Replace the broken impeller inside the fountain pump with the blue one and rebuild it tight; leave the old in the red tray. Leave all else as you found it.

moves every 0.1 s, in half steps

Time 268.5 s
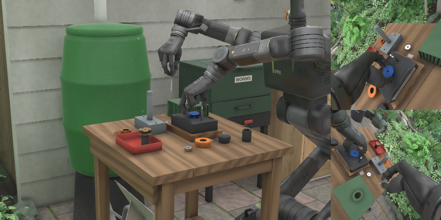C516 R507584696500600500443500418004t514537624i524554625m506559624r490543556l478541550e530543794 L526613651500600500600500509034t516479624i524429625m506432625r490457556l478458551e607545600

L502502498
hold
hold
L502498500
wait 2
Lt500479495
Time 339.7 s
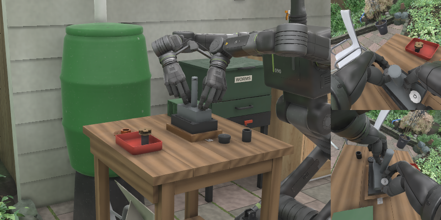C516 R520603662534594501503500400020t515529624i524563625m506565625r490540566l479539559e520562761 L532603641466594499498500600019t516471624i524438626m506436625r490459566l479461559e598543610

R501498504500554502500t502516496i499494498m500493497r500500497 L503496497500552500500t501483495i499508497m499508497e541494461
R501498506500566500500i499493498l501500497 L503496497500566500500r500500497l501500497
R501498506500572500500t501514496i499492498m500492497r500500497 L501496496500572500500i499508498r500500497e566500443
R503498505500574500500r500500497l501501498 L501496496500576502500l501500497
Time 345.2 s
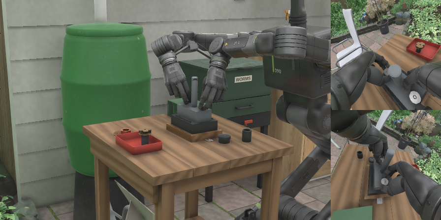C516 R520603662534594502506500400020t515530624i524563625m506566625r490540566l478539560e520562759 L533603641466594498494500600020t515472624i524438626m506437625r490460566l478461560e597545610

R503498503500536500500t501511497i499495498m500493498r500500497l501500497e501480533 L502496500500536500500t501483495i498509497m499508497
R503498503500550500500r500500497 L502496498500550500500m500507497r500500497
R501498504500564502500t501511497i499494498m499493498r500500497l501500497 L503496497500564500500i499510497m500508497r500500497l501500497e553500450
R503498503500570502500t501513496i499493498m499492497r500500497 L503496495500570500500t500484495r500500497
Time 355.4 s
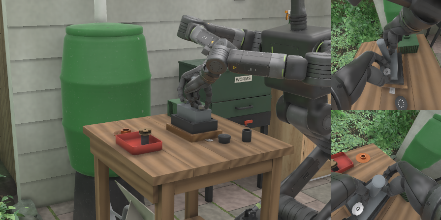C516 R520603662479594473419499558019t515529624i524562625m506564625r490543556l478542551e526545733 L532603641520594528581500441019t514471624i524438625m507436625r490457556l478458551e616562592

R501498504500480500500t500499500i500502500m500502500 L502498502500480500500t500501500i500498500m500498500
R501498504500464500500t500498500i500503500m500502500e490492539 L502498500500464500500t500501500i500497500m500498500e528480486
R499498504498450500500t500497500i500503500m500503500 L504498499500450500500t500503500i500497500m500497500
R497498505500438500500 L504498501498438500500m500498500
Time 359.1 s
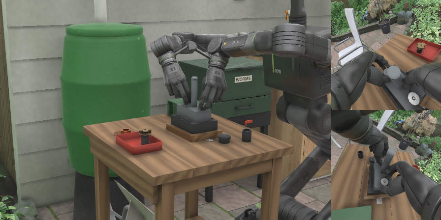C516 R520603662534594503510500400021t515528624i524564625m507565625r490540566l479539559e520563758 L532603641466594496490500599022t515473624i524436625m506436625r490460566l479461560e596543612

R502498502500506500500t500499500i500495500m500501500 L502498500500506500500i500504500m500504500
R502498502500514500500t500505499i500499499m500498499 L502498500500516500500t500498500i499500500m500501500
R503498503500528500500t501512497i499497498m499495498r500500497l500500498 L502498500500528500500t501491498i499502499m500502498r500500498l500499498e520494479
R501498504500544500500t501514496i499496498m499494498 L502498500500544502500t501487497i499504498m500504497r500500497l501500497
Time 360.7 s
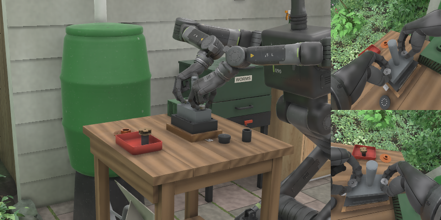C516 R520603662500594466400500498018t515530624i523563625m507563624r490541557l478542551e521549756 L532603641500594534600500501018t516471624i524438625m506437625r490458556l478458551e626549588

R506498501500576500500t501512497i499494499m499495499r500501499e513484409 L496498499500574500500
R506496499500574500500r500502499 L496498501502574500500
R504496499500568500500t502514496i499492497m500494498e519492418 L497498503502568500500
R504498501500556500500t502510497i499494498m500495498 L498496502502556500500
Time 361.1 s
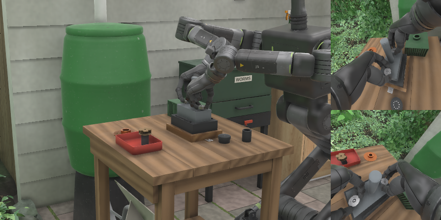C516 R520603662484594470411500545018t515530624i524563625m506564625r490543556l478542551e524547740 L532603641515594530590500455018t517471624i524438625m507438625r490458556l478458551e620559589

R502498502500542500500 L498496502502544500500
R502498502500526500500 L500496502502528500500
Lt498485495m499507497r500499499
hold
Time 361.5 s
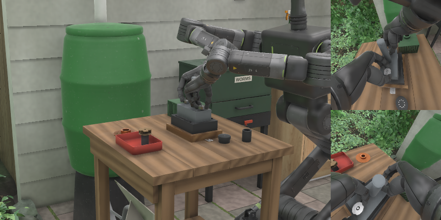C516 R520603662480594473419500558018t515530624i524563625m506563625r490543556l478542551e526548733 L532603641519594528581501441018t516470624i524438625m506437625r490458556l478458551e616562592

L500496502500500498500
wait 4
R501496504
hold
hold
Rt502513497i499493498m500495498 L500498502500500500500
hold
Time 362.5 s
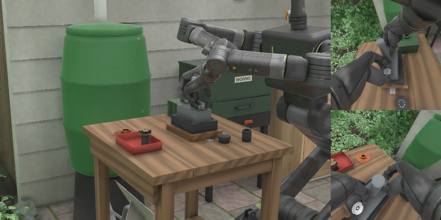C516 R520603662480594473419500558018t515530624i524563625m506563625r490543556l478542551e526548733 L532603641519594528581501441018t516471624i524438625m506437625r490457556l478458551e616562592

hold
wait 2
Rt501507498i499496499m500497499 Lt499492498i499504499m500504499
R501496504500498500500t500501500i500499500m500499500 L500496502500496498500t500499500i500501500m500501500
R499496504500490500500t500499500i500501500m500501500 L500496502502486498500t500501500i500499500m500499500
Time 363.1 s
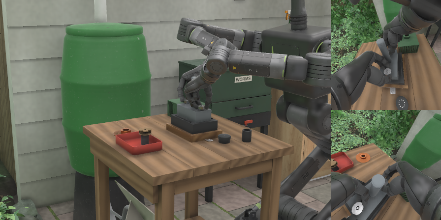C516 R520603662480594473418500558020t515529624i524564625m506563625r490543556l478542551e526548734 L532603641519594528581501441019t516471624i524437625m506437625r490457556l478458551e616562592

R499496504500476500500t500499500i500502500m500502500 L502498502502474498500t500501500i500498500m500498500
R499498504500460500500t500499500i500502500m500503500 L504498499500460498500t500501500i500497500m500498500
R499498504500446500500t500498500i500503500m500503500 L504498501500446498500t500502500i500497500m500497500
R497498505498436500500i500503500e485496573 L504498501500436498500t500503500m500497500e538458486
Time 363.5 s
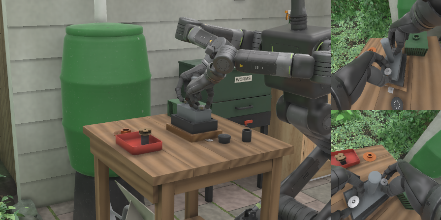C516 R520603663487594469407500537024t515527625i524566625m506566625r490543556l478542551e523547741 L532603641513594532593500464024t516473624i524434625m506435625r490457556l478458551e621559589

R497498503498430500500r500499501l500500501 L505498503500430500500t500501500
R497496503500428500500t500499500m500501500r500499502l500500503 L507498503500428500500i500499500
R497498503500428500500m500501500r500498506l500499503 L507498505500428500500i500498500r500500501l500500501e512468499
R496498501500426500500m500501500r500499504l501498506 L505498503500426498500r500501501l500501501e498484502
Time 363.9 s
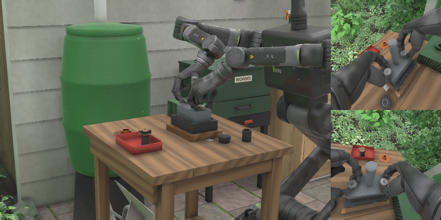C516 R520603663503594467401500489028t515525625i524568625m506568625r490542559l478541554e521548757 L532603641497594534599500510027t516475624i524433625m506432625r490457556l478458551e627550588

R498500500500424498500e500510569 L505498503500422500500
R498498498500420498500r500500502l500500503 L503498503500418500500r500501502l500500501
R498498498500418498500l500500502 L503498503500416502500m500499500l501500502
R498498498500420500500r500500502 L503498503500418500500
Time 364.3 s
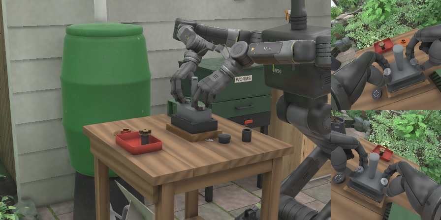C516 R520603663521594474421501439028t515525625i524568625m506568625r490541562l478540558e521550769 L532603641479594527580500560027t516474624i524432625m506432625r490459558l478459553e621548591

R498498498500424500500r500500502 L503498503500422500500r500500501
R497498497498424500500m500501501r500500502l501499501 L503498503500424500500l500501501e430488548
R499498496498424500500 L503498503500424500500r500500502
R501498496500424500500r500499501 L503496505500424498500t499501500r500501504l501502503e429480562
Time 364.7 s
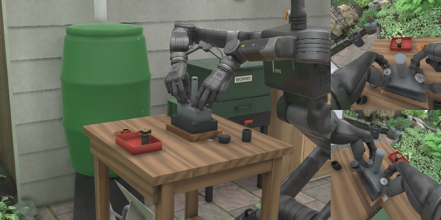C516 R519603663531594487460500408028t515525625i524568625m506568625r490541565l479539560e521556770 L532603641468594514539500592028t516474624i524432625m506432625r490459560l478460554e609546599

R503498497500428500500r500499501 L503498505500428498500i499500500r500501504l501501504
R505498497498436500500 L501498504500438500500r500500504e448490554
R505498497498450500500 L503500503500452500500r500500502l500500502
R503498497500464500500 L503498503500466500500r500500502
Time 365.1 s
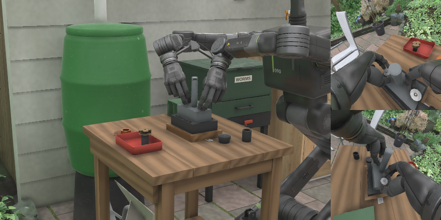C516 R519603663534594501503500400028t515525625i524568625m506569626r490540566l479539560e520562761 L532603641465594499497500600029t515475624i524431625m506432625r490460564l479461558e598544609

R504498499500482500500 Ll500500501
L502498500500494500500
hold
hold
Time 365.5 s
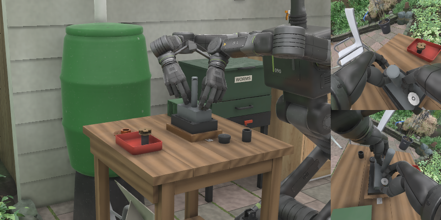C516 R520603663534594503511500401028t515525625i524568625m506569626r490540566l479539560e520563759 L532603641466594496489500599029t515475624i523431625m506432625r490460566l478461559e596545611

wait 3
R502498500
hold
hold
R502498498t500505500i500496500m500496500 Lt500496500i500504500m500503500
Rt500506500i500495500m500494500 L502496500t500495500i500505500m500504500
Ri500495500m500497500 L502496500502502500500t500495500i500505500m500504500
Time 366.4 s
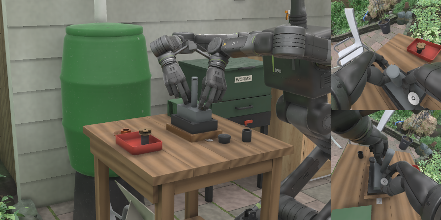C516 R519603662534594503510500401021t515529625i524565626m506565626r490540566l479539560e520563759 L532603642466594496490500599022t515472624i523435626m506435625r490460566l478461559e596545611

R502498502500504500500t499500500i500495500m500502500 L502496500500504500500t500501500i500505500m500504500
R502498502500512500500t500507498i499497499m500497498l500500499 L502498500500512500500t500499500i500501500m501500500
R502498502500524502500t501514496i499495498m500493497r500500497l500500497 L502498500500522500500t501492498i500503499m500502499r500500499l501500499
R503498503500540502500l501500497e501478535 L502498498500538500500t501485496i499506498m500505498r500500497l501500497
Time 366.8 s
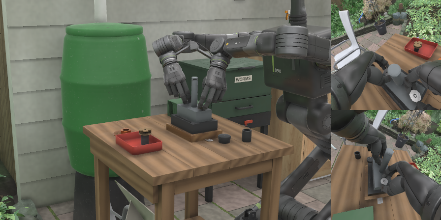C516 R519603662534594500499500400018t515530624i524564625m506563624r490540564l479539558e520562761 L532603642466594500500500600020t515471624i524437626m506435625r490460565l479461559e598545609

R503498503500554502500i499494498m500495499r500500497 L502498498500554500500t501483495i499508497m500507497
R503498503500566500500r500500497l501501497 L503498495500566502500m500508497r500500497l501500497e558494447
R503498503500572500500 L501498494500572502500t501484495i499509497m500508497r500500497
R503498503500576500500r500500497l500500498 L501496494500576500500l500500498
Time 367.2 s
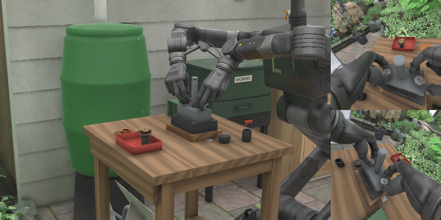C516 R520603663530594485456500410018t515530624i524564625m506564625r490540561l479540555e521555769 L532603641469594515544500590018t516470624i524439625m506437624r490460561l479461555e608544600

R505500503500576500500r500501497l500500498e506466509 L499496494500576500500i498508498r500500497l500500498
R505500503500576500500t503512496i499493498m500494498l500500498e501488496 L499498496500576502500
R505500503500580500500t503512497r500501498l500501498 L499498496502580502500t500483495i498507498r500499497l500499498
R504500501500582500500t503513496 L497498497502580500500e551516471
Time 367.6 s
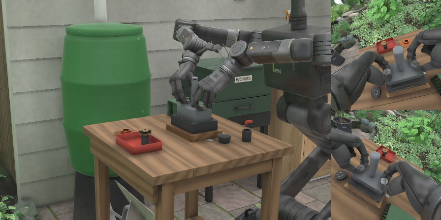C516 R520603663519594472417500444018t515530624i524564625m507563625r490541558l479540552e521551770 L532603641482594529584500555018t516470624i524438625m506437624r490460558l479460553e621547591

R504498501498584500500t502515495i498492497m499493497r499501499l500501499 L497498497502582500500
R504498501498580500500t502517495i498491497m499493497l500501499e500484431 L498498498500578500500r499499499l500499499
R504498501500578500500r500501499 L496498499500576500500
R504498499500576500500i499492498r500501499l500501499 L496498499500574500500
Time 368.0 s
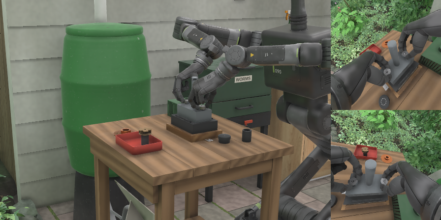C516 R520603663501594466400499495018t515530624i524563625m506563624r490542557l478541551e521548758 L532603641499594533600500505018t516470624i524438625m506437624r490459557l478459552e626550588

R504498499500576500500m500494498r500501499e511486410 L496498499502574500500t499484495r500499499l500499499
R504498499500574500500t503516495r500501499e518480410 L496498499502572500500
R504498499500570500500t503517495 L496498501502570500500
R502498500500562500500 L497498503502562500500
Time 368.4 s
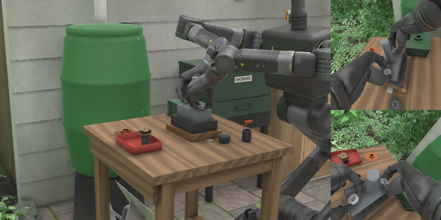C516 R520603662485594469409499542018t515530624i524563625m506563625r490543556l478542551e524545741 L532603641514594531591500458018t517470624i524438625m506437624r490458556l478458551e621558589

R502498500500548498500 L498496502502548500500
R500498500502532498500e511500465 L498496502502532500500
R500498502502516500500 L500496502502516500500
R500498502500506500500 Lt497483495m500506498r500499500
